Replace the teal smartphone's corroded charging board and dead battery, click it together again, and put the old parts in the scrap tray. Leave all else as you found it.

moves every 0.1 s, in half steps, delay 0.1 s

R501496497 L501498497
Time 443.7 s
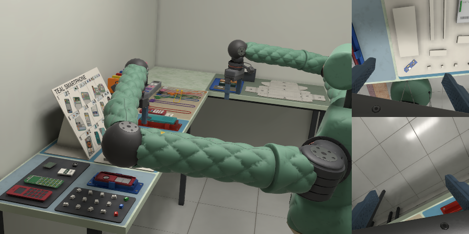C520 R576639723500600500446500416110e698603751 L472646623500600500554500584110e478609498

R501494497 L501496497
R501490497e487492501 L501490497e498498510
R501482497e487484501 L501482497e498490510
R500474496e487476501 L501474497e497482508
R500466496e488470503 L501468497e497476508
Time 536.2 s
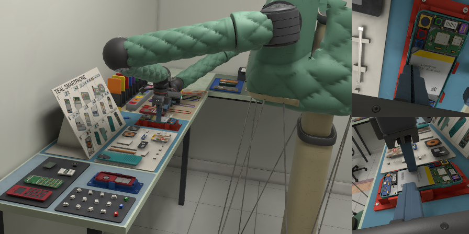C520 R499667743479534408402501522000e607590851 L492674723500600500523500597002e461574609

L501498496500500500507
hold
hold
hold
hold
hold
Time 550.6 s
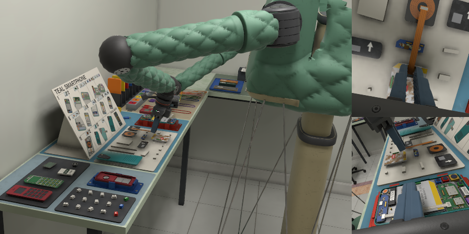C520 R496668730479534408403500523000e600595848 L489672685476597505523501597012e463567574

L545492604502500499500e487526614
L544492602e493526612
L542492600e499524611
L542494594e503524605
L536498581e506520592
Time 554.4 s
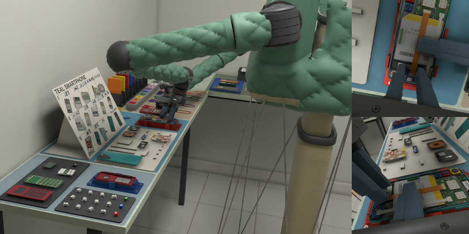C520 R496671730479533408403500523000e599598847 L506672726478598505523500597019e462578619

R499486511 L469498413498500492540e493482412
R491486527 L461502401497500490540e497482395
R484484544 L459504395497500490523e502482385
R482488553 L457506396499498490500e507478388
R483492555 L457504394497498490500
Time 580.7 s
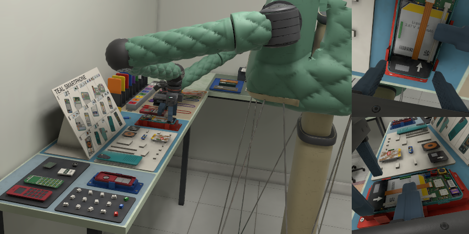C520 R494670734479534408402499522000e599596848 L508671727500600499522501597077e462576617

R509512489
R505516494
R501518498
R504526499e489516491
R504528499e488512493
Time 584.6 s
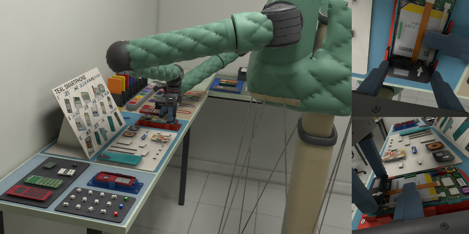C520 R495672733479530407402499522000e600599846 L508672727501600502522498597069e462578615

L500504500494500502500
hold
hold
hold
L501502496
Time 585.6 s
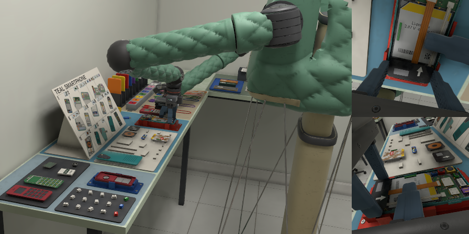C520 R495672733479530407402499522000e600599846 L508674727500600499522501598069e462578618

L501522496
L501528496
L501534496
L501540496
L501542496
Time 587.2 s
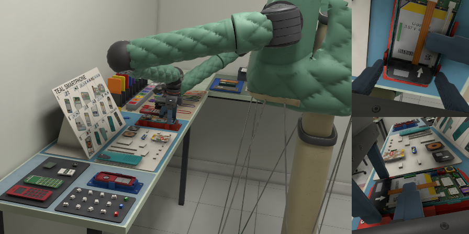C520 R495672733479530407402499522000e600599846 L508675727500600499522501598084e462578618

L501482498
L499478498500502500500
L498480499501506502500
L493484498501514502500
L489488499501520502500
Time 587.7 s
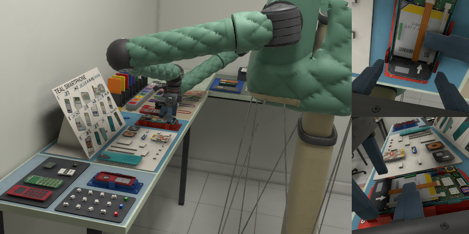C520 R495672733479530407402499522000e600599846 L507671727500600499524501597085e462576617

L485494500501528504500
L484496501502534506460e494476508
L481498499504536505460e495476506
L479496500503538503460e497480503
L479496500503538503460e497480503
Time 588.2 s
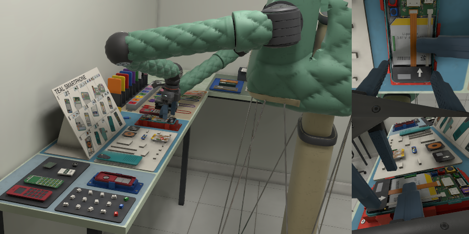C520 R495672733479530407402499522000e600599846 L504670727496600501548501588059e460570618

L481498499503536503460
L481498499504536505460
L481498499506538505500
L484498501505538503500
L481498499503536503500
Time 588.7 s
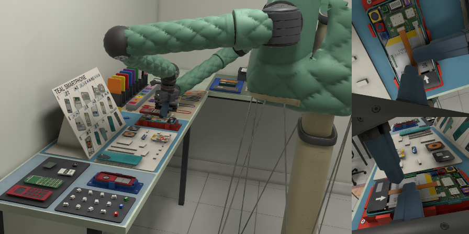C520 R495672733479530407402499522000e600599846 L498670728494600506577500564000e459565616

L481498499503536503500e496478499
L481498499505536503500
L481496499504538501500
L481496499504538501500
L479498500506536500500
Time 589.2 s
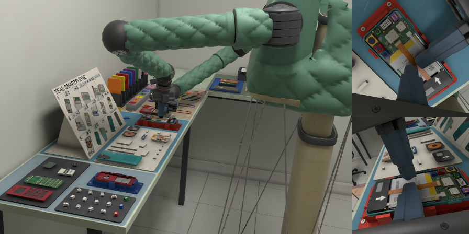C520 R495672733479530407402499522000e600600847 L493669728495599512594500534000e458560614

L479498500506536500500e498486494
L481498499504536501500
L482496501504538501500
L482498501506538500500
L481498499506536500500
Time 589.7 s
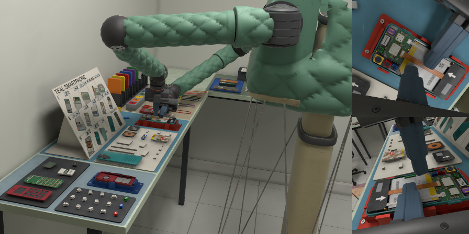C520 R495672733479530407402499522000e600599847 L488669729499599517600500505000e458556612

L485500498504530501500
L487502498504524499500
L493506498502516499500e501504502
L496506499502510499500
hold
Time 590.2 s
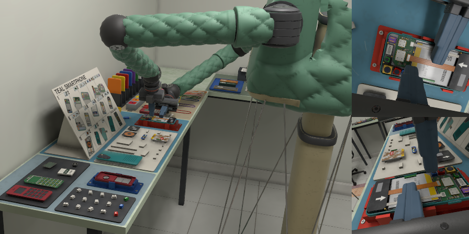C520 R495672733479530407402499522000e600599846 L484670729504598520598500479000e458555610

L499500498
hold
hold
L501504498
L499508496
L499510496
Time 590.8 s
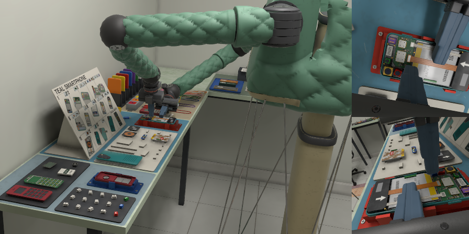C520 R495672733479530407402499522000e600599846 L483671729505598520597500478000e458556610

L499508498
L502506499
L501504498
hold
hold
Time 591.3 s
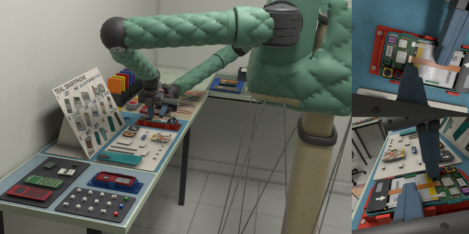C520 R495672733479530407402499522000e600599846 L483673729505598520598500478000e458557610

hold
L501502496
hold
L500502494
hold
L502502493
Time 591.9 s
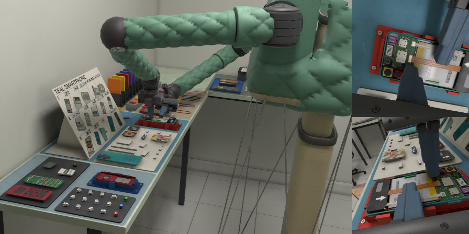C520 R495672733479530407402499522000e600599846 L483673729505598521597500478000e458557609

hold
hold
L501496498
L500492500
L498488501e499492513
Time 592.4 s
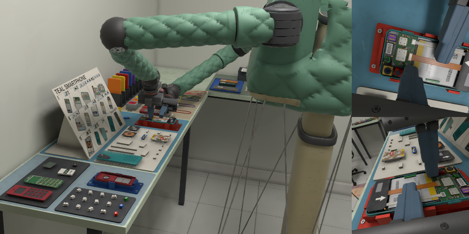C520 R495672733479530407402499522000e600599846 L483673728505598520598500478000e458557609

L494486502e499488511
L487488506e500498508
L483492507e501504510
L485496504
L488498501
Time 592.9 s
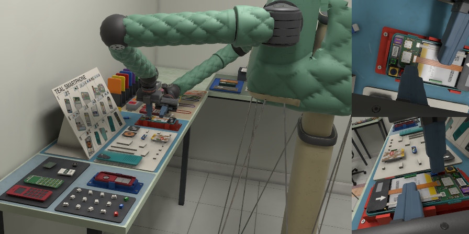C520 R495672733479530407402499522000e600599846 L481671729505598520598500478000e457555610

L494498500
hold
hold
L501502498498504501500
L501506498498508501500
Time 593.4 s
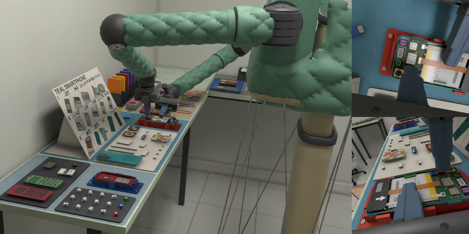C520 R495672733479530407402499522000e600599846 L479671730505598520597500478000e457555610

L502508499500512500500
L504506499502512499500
L501504498
L501504498501502502500
hold
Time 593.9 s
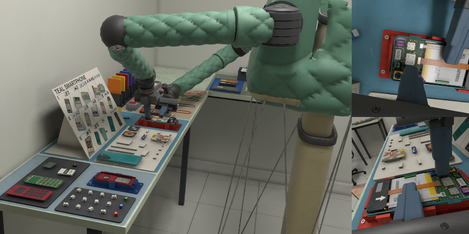C520 R495672733479530407402499522000e600599846 L479673730506598520595500470000e458556611

L501502498
L499502498500496500500
L499502496500490500500
L499502496500488500500
L498502494500488500500
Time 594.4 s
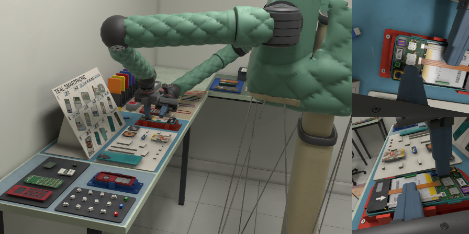C520 R495672733479530407402499522000e600599846 L479673730505598520597501474000e458556611

L498502494500488500500
L499500496500488500500
L499500496500488500500
L499500496500488500500
L499500496500492500500e500500508
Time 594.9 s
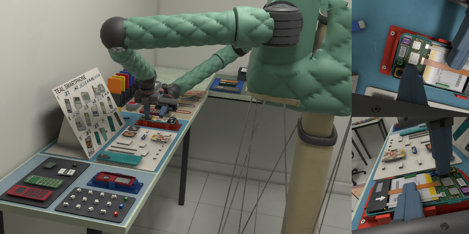C520 R495672733479530407402499522000e600599846 L478673729503598520599500484000e458557610

L501498498e500500508
L502496499e500502508
L500492500
L499486502500504500500
L495484506500510500500
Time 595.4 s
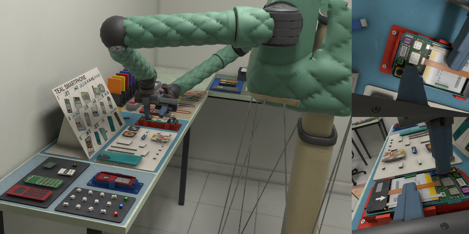C520 R495672733479530407402499522000e600599847 L478672729503598520599500486000e458557610

L489490513500512500500
L487494518500512500500
L489498520
L492498515
L496498507
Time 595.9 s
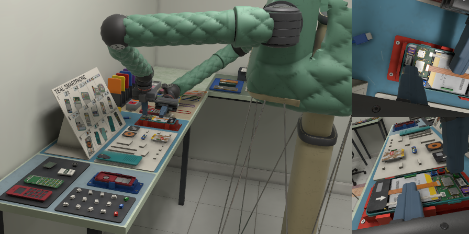C520 R495672733479530407402499522000e600599847 L475671734504598520598500478000e458556613

hold
hold
hold
L502504499500502500500
L502508499500504500500
L502510499500506500500
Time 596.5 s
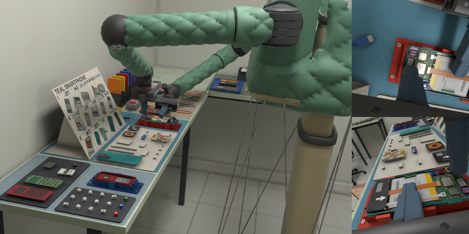C520 R495672733479530407402499522000e600599847 L475671734504598520597500478000e458556614

L501508498
L501506498
L501504498
hold
hold
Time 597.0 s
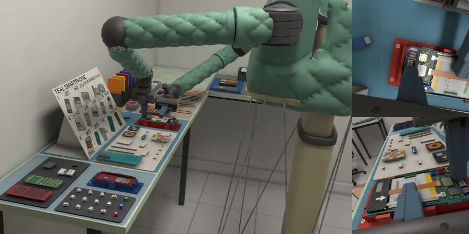C520 R495672733479530407402499522000e600599847 L475673734505598520597500475000e458558614

L499502498
L499502498500496500500
L498502499500494500500
L498502499500492500500
L498502499500492500500e501504504
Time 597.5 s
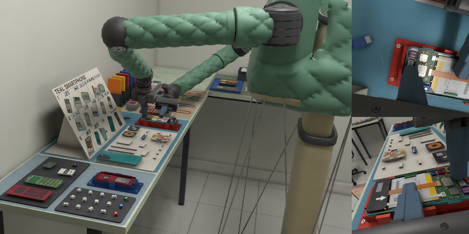C520 R495672733479530407402499522000e600599846 L475673735505598520597500477000e458558614

L498502499502494499500e500500508
Le501506504
hold
L501498498
L501492498
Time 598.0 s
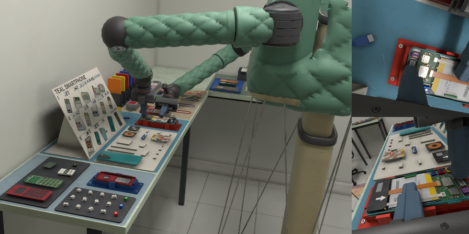C520 R495672733479530407402499522000e600599846 L474673735504598520598500481000e458557614

L503482497501502502500
L507480494501504502500
L508482493500504500500
L508484493500504500500
hold
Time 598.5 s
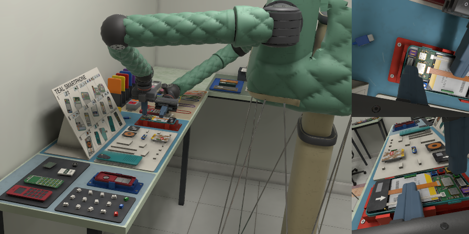C520 R495672733479530407402499522000e600599846 L475670734504598520598500479000e458555613

hold
hold
hold
R506516498 L501492498
R506506498 L501486496
R504498499 L496486485498500501500
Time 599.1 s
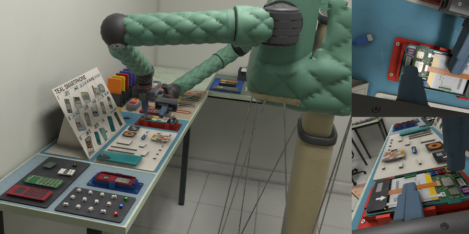C520 R495672733479530407402499522000e600599847 L476669734504598520598500478000e458555613

R502492499 L491492469496500501540
R496486501 L484500451496500501540e499494475
R490484507 L479508435494500502540e499494469
R476484524 L473514422492500502540e500498458
R461486538 L471520421492500502532e502502462
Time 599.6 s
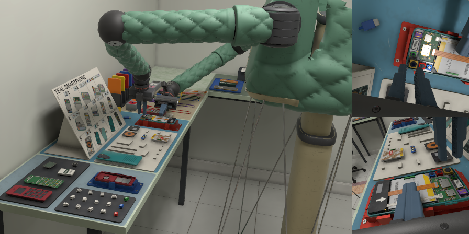C520 R493670734480534408402499522000e599596848 L471669723503599516598500478037e457551603

R452488543 L474526433494500502500
R452492543 L481530449494500502500
R462492534 L491526469
R477494521 L496520485
R492498507
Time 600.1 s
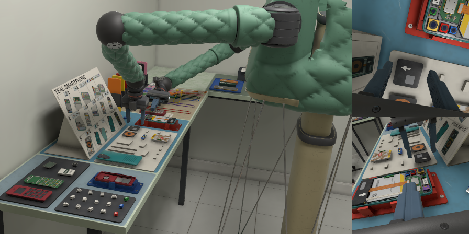C520 R483667744480534408402499522000e596595848 L466675710502599512598500478058e458552597

hold
L503498497
hold
hold
hold
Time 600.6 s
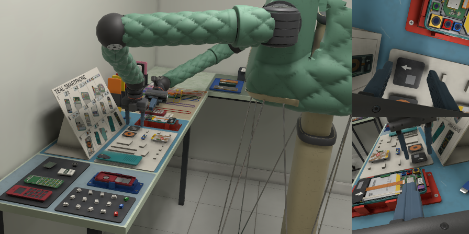C520 R481667745479534408402499522000e595595848 L466676709502599512598501478058e458553596

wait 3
R501498498 L501506498500502500500
L501512498
L501512498
L501510498
L501506498
